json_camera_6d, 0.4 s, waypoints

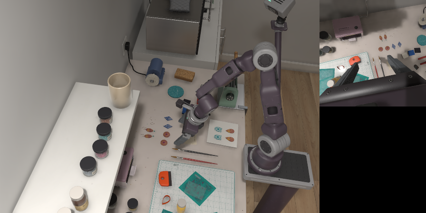R 83 104 1302, -33 43 84, 21 -84 51, 92. Camera 1304, 2 -65 -76
{"arm": {"position": [0.083, 0.104, 1.302], "rotation": [-0.919, -0.347, -0.188, 0.212, -0.835, 0.508], "gripper": 0.092}}

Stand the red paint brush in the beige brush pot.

{"arm": {"position": [0.132, 0.191, 1.437], "rotation": [-0.966, -0.255, -0.039, 0.171, -0.747, 0.643], "gripper": 0.092}}
